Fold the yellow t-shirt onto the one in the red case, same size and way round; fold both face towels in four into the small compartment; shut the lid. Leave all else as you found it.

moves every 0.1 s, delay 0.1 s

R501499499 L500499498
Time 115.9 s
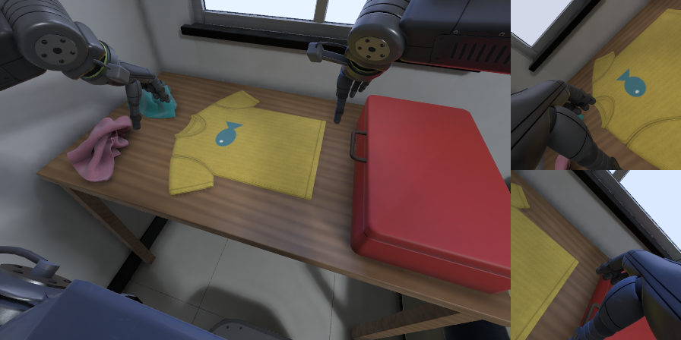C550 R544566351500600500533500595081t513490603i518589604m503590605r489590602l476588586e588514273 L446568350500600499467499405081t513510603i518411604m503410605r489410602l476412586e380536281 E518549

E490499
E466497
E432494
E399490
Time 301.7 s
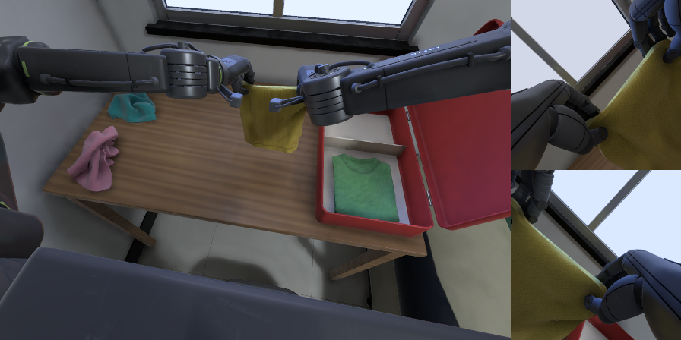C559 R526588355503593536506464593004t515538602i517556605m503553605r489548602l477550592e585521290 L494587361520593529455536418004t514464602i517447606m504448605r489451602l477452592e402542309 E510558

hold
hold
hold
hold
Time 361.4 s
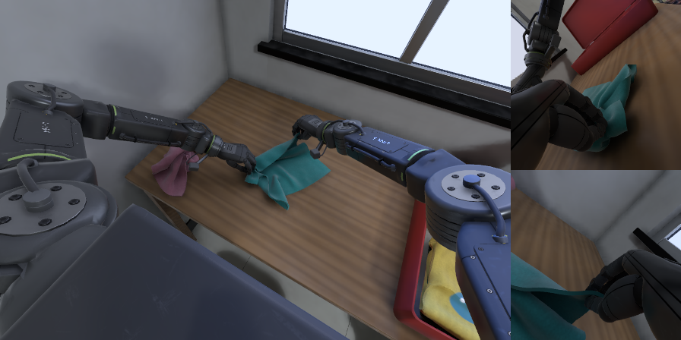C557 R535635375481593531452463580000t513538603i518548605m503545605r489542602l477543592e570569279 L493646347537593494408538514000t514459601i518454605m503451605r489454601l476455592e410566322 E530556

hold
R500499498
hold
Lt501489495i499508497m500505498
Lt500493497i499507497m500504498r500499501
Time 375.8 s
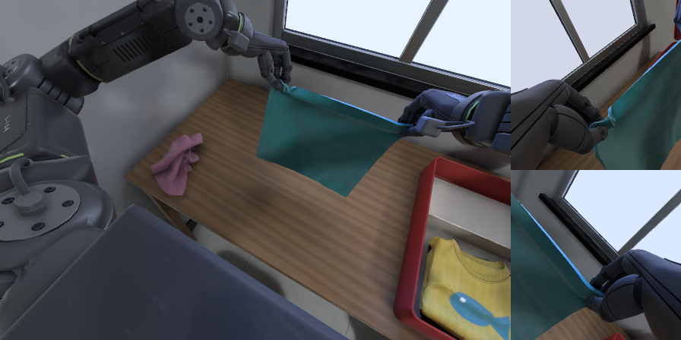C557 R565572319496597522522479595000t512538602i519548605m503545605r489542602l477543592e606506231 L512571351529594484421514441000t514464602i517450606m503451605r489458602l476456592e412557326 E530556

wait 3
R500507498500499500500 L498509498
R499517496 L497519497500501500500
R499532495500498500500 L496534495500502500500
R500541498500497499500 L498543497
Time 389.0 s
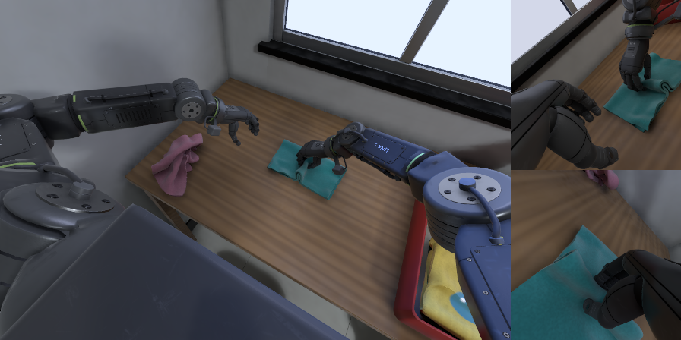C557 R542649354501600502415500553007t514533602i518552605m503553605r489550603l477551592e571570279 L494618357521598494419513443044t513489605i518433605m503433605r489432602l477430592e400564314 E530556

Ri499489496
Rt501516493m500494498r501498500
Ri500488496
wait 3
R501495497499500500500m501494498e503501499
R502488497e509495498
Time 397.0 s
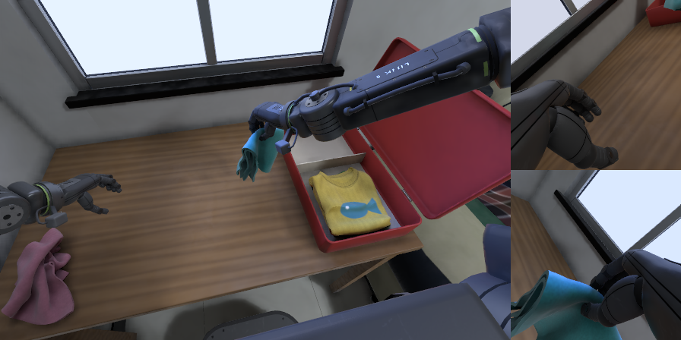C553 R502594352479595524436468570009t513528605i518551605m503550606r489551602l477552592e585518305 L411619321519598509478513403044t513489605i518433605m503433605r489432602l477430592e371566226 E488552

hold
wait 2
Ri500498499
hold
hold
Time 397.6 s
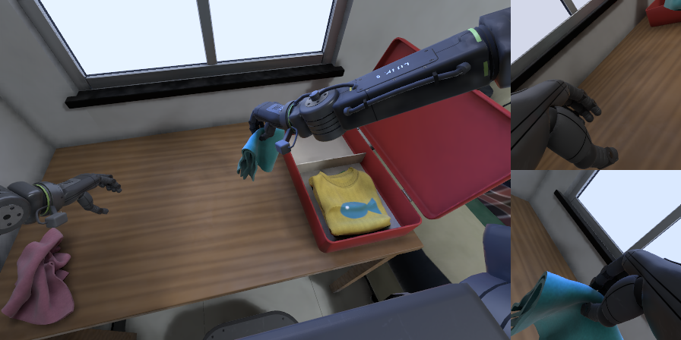C553 R502594352479595524436468570009t513528605i518550605m503551605r489551602l477552592e585518305 L411619321519598509478513403044t513489605i518433605m503433605r489432602l477430592e371566226 E488552

Rt499505499
Rt500504499i500497500m500497500r500498500l500499500
Rt500508498i499497499m500498499r500494500l500495500
Rt501514495i499493497m500496498
Rt501517494i499492497m500495498l500495500
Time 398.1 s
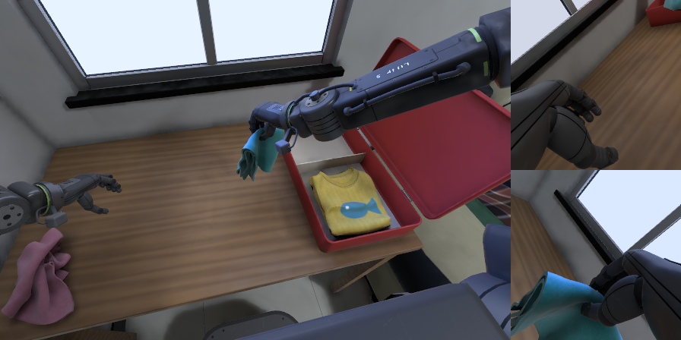C553 R502594352479595524436468570008t513529605i518550605m503550605r489547602l476549592e585518305 L411619321519598509478513403044t513489605i518433605m503433605r489432602l477430592e371566226 E488552

R502499500t502518493i500491497r500498500
R508499503500502500500t503522491i500488496m500493498e506505498
R517499508500504500500t503523490e515509495
R527499514500507500500m501493497e522514492
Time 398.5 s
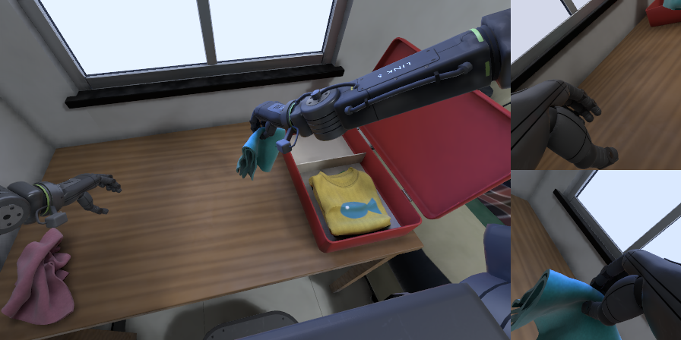C553 R503594353479595524437468571006t513531604i518549605m503550605r489545602l476546592e586518305 L411619321519598509478513403044t513489605i518433605m503433605r489432602l477430592e371565226 E488552

R536499518500509500500t502522491r500499500e527516489
R540499520500510500500t502519492i499490496m501494497e527518488
R541499521500511500500t501517493i499490497m500494498e527518487
R541499522499511500500t501516494i499491497m500494498e524518487
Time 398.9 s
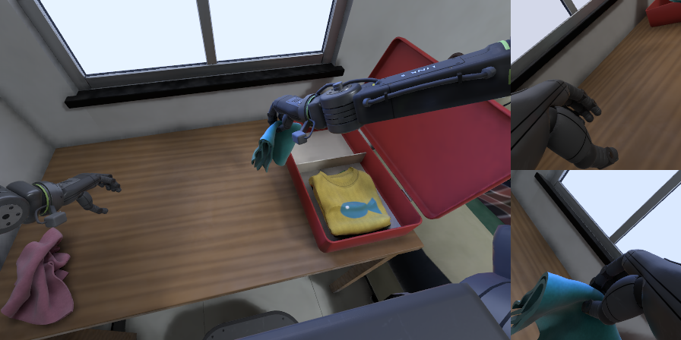C553 R515594359481595526444468577006t513531604i518549605m504550606r489544602l476546592e595523301 L411619321519598509478513403044t513489605i518433605m503433605r489432602l477430592e370565226 E488552

R541500522499511499500t501515495i499492497e521518488
R541501523498511499500t501514495m500495498r500499500l500499500e519518489
R540501523498511499500t501512496i499493498e515517491
R539502524498511499500t501511496i499494498e512516493
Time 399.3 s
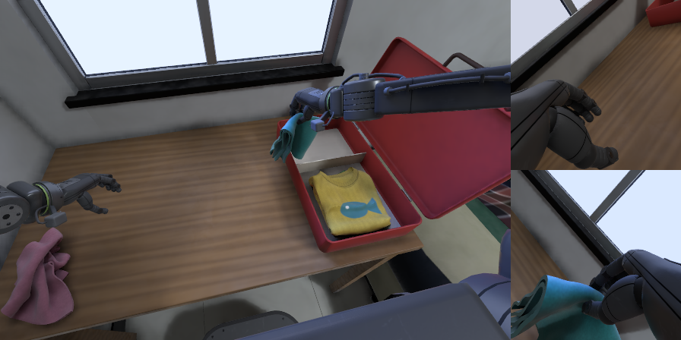C553 R529594367485595526455470584006t512531605i518549605m503550606r489544603l476545592e603530297 L411619321519598509478513403044t513489605i518433605m503433605r489432602l477430592e370566226 E488552

R538503525497510498500t501510497m501496498e508515496
R538503526496510498500t501509497i500495498e505514499
R538504527496510498500i500495499e503514501
R538505527496511498500m500496499e501514503
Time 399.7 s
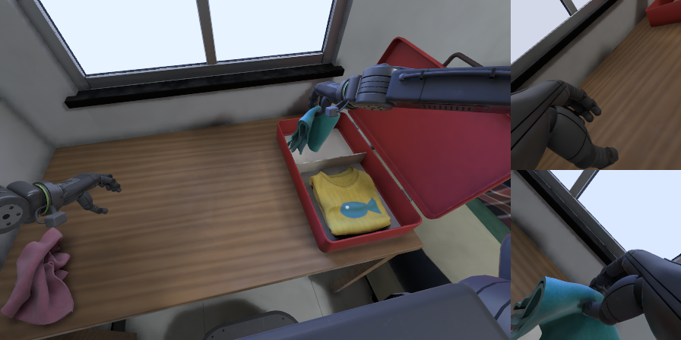C553 R543596376490597523465475590007t512530605i518549605m504550606r489543603l476545592e606535295 L411619321519598509478513403044t513489605i518433605m503433605r489432602l477430592e370566226 E488552

R536507526496511498500t502511496i499494498e499515505
R531515522495509498500t502511497e495515509
R524524518494507498500t502510497i499495498e493514510
R514528511495504498500i500496499e492515511
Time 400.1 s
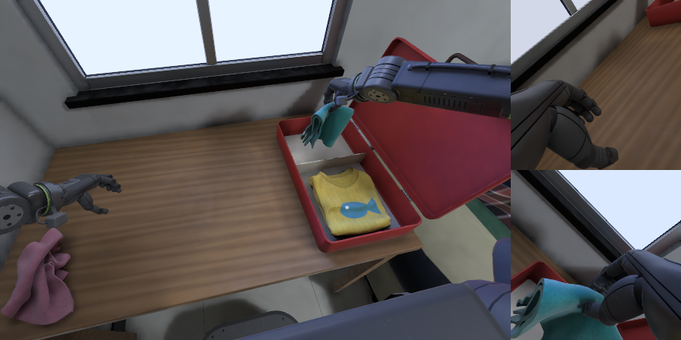C553 R555600385494598518475481595007t512529605i518548605m503550606r489543603l476545592e607540296 L411619321519598509478513403044t513489605i518433605m503433605r489432602l477430592e370565226 E488552

R506525505496502498500e493512509
R501515500t502509498e496508505
R500506499i500496499
Rt501508498m500497499
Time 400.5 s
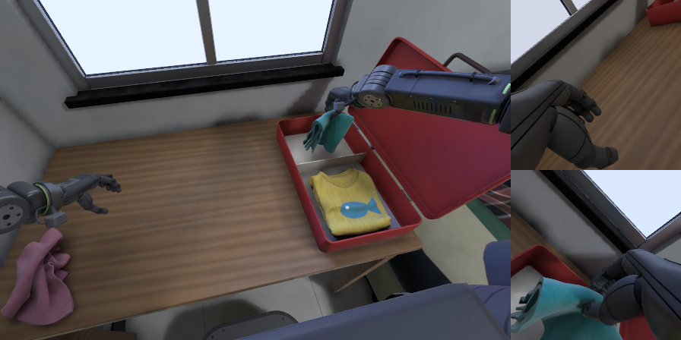C553 R557608387497599514477486596007t512529605i518549606m503550606r489543603l476545592e605544298 L411619321519598509478513403044t513489605i518433605m503433605r489432602l477430592e370565226 E488552

R500499499500500500500t501507498i499497499r500499500l501499500
hold
Rt501506498
Ri500498499
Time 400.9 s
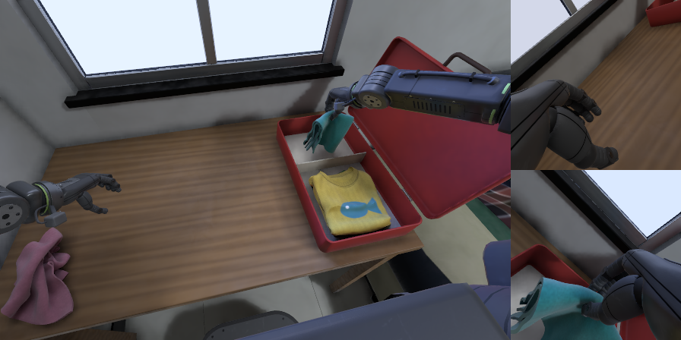C553 R557607387497599514477486596008t512529605i517549606m503549606r489543603l477544592e604544299 L411619321519598509478513403044t513489605i518433605m503433605r489432602l477430592e370565226 E488552

Rt501505499
Rm500498499
Rt501507498i500497499
Rt501508498m500497499
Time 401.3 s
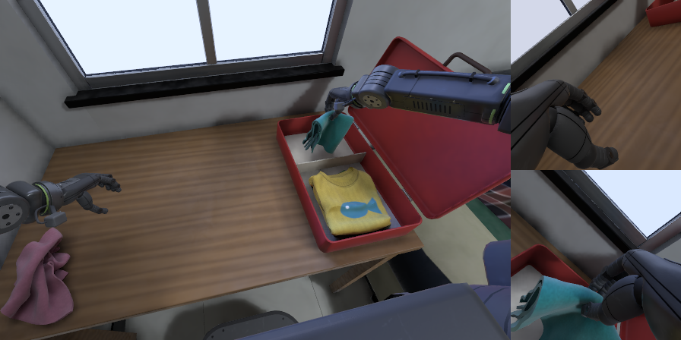C553 R557607387497599514477486596008t512528605i518549605m503549606r489543603l477544592e604544299 L411619321519598509478513403044t513489605i518433605m503433605r489432602l477430592e370565226 E488552

Rt501507498
Rt501507498
hold
hold
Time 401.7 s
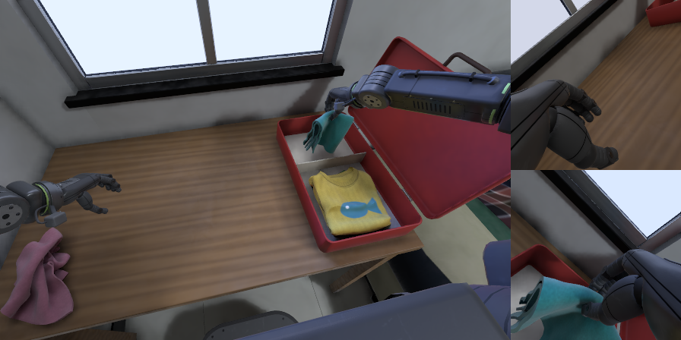C553 R557607387497599514477486596008t512529605i518549605m503549606r489543603l477544592e604544299 L411619321519598509478513403044t513489605i518433605m503433605r489432602l477430592e370565226 E488552

hold
hold
hold
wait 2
R500507499499500500500
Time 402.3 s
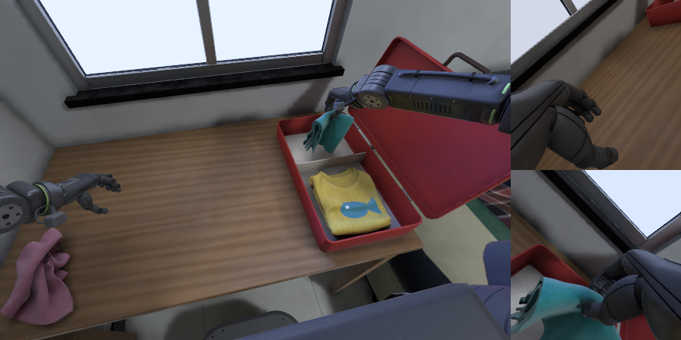C553 R557607387497599514477486596008t512529605i518549605m503549606r489543603l477544592e604544299 L411619321519598509478513403044t513489605i518433605m503433605r489432602l477430592e370565226 E488552

R499515499498500499500
R499527501496500499500
R498534504494500498500
R497535513492500498500
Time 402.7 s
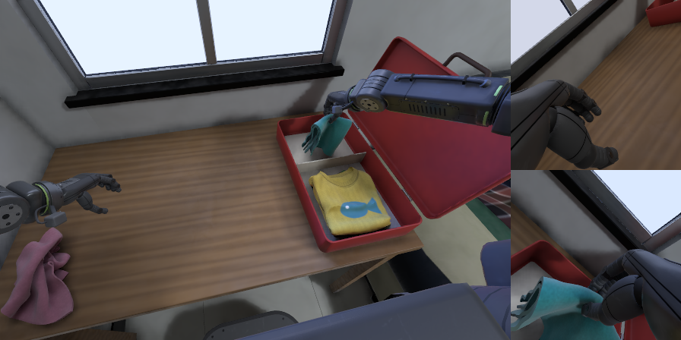C553 R557612387497599511477488597008t512529605i518549605m503549606r489543603l477544592e603545300 L411619321519598509478513403044t513489605i518433605m503433605r489432602l477430592e370565226 E488552

R495533521492500498500
R494532526492500498500
R494533527492500498500
R494534525491500497500t501508498
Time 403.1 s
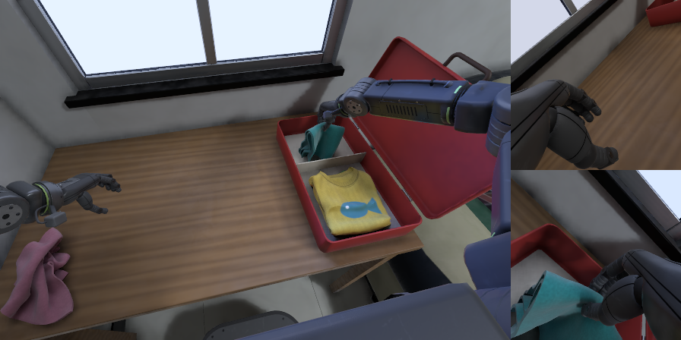C553 R556624393499600501477499597008t512528605i518549605m503549606r489543603l477544592e593550309 L411619321519598509478513403044t513489605i518433605m503433605r489432602l477430592e370565226 E488552

R495534523492500497500
R496530518493500498500
R497524512495501499500
R498515506497501499500
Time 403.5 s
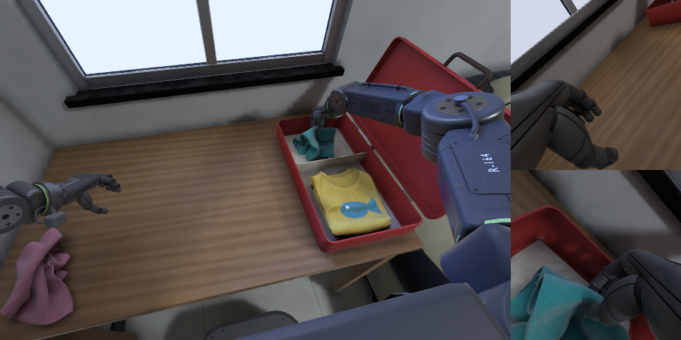C553 R554636401502600491477510597008t512528605i518549605m503549606r489543603l477544592e578561316 L411619321519598509478513403044t513489605i518433605m503433605r489432602l477430592e370565226 E488552

Rt501507498
hold
Rm501498499
hold
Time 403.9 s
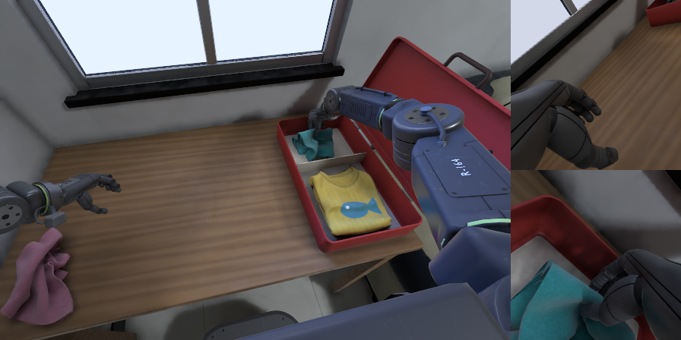C553 R554640403503599488478513597008t512528605i518549605m503548606r489543603l477544592e572566317 L411619321519598509478513403044t513489605i518433605m503433605r489432602l477430592e370565226 E488552

R501498498
R501491497501500500500t501509498
R502483494503500501500i500496499
R503471491505500501500t501510497e528472495
R504462487506499502500e534464491
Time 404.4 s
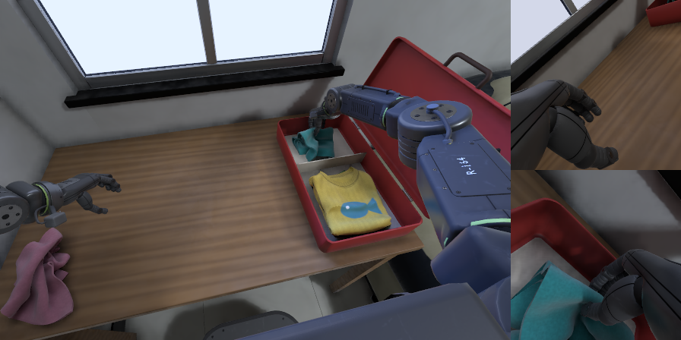C553 R554638402503599489478511597008t512528605i518549605m504549606r489543603l477544592e574564317 L411619321519598509478513403044t513489605i518433605m503433605r489432602l477430592e371565225 E488552

R504457484507499502500t501508498i499497499
R504456482506499502500t501507498
R504457480506499502500
R505458478506499502500
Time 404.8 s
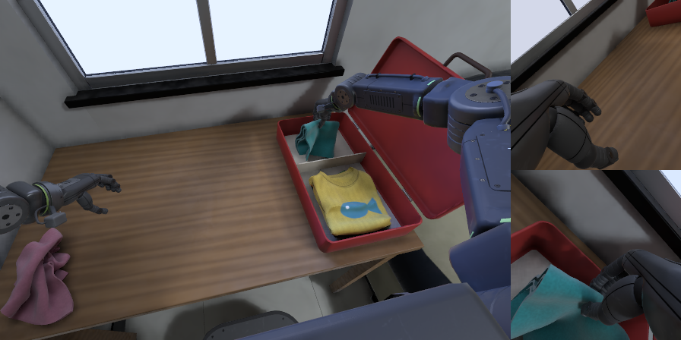C553 R555625398501600498477503597008t512529605i518549605m504549606r489543603l477544592e587551313 L411619321519598509478513403044t513489605i518433605m503433605r489432602l477430592e370565226 E488552

R505459475506499502500
R506461473505499502500
R506464470505498502500t501508498e530485473
R507468467505498502500
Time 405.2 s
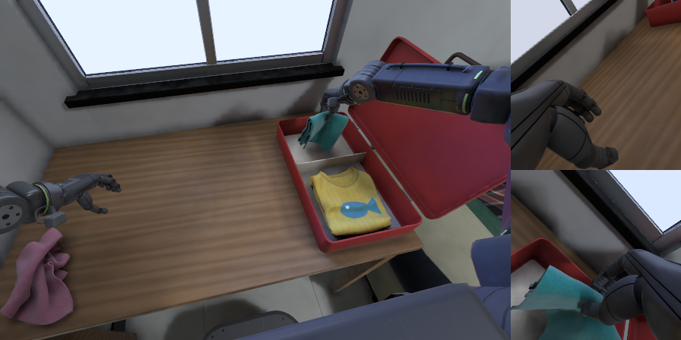C553 R556611391499600505476495597008t512529605i517549605m504549606r489543603l477544592e598543304 L411619321519598509478513403044t513489605i518433605m503433605r489432602l477430592e370565226 E488552

R508475462504497502500
R509481458503497502500e532509464
R510488456503497501500
R510494456
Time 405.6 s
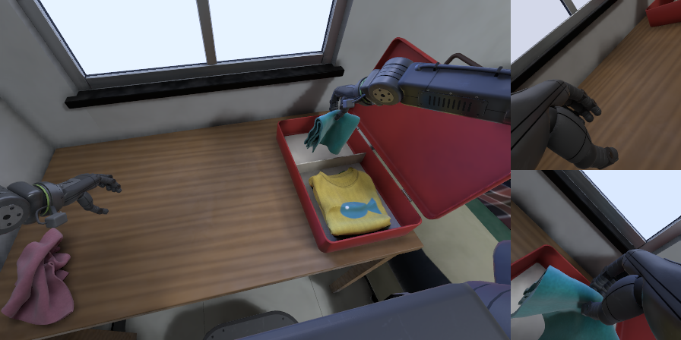C553 R559602379497599511473489596008t512529605i517549605m504550606r489543603l477544592e610542293 L411619321519598509478513403044t513489605i518433605m503433605r489432602l477430592e370566226 E488552

R509498462502498500500i500496499
R506499470t500507498
R504500482
Rt500506499i500496499
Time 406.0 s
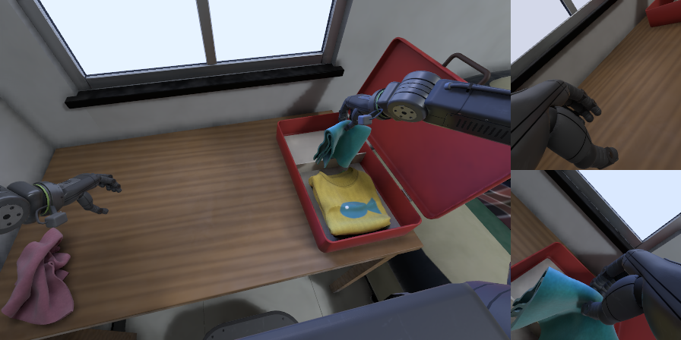C553 R561600366496599514471485594008t513529605i518550606m504550606r489543603l477544592e617547281 L411619321519598509478513403044t513489605i518433605m503433605r489432602l477430592e370566226 E488552

hold
Rt500505499i500497499
hold
hold
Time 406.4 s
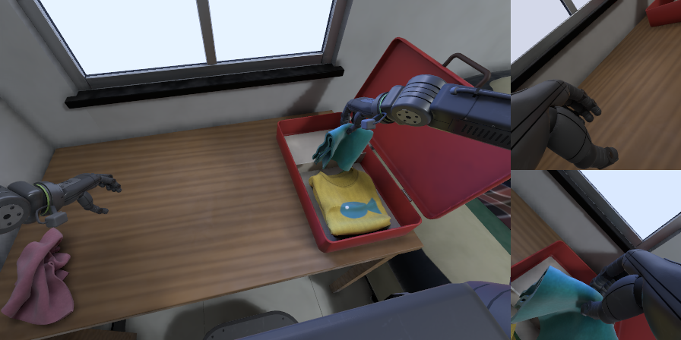C553 R562600364496599514471486595008t513529605i518550606m504550606r489543603l477544592e618547279 L411619321519598509478513403044t513489605i518433605m503433605r489432602l477430592e370566226 E488552

hold
hold
hold
Rt500504499
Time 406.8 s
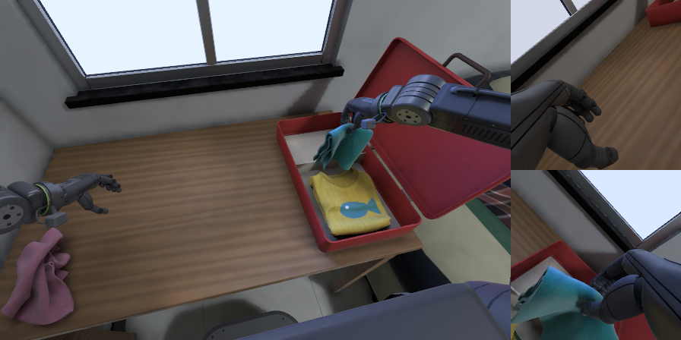C553 R562600364496599514471486595008t513529605i518550606m504550606r489543603l477544592e618547279 L411619321519598509478513403044t513489605i518433605m503433605r489432602l477430592e370566226 E488552

hold
hold
hold
hold
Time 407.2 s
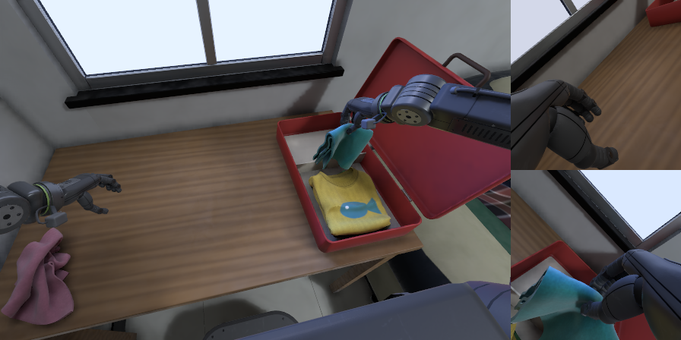C553 R562600364496599514471486595008t513529606i518550606m504550606r489543603l477544592e618547279 L411619321519598509478513403044t513489605i518433605m503433605r489432602l477430592e370566226 E488552

hold
hold
hold
hold
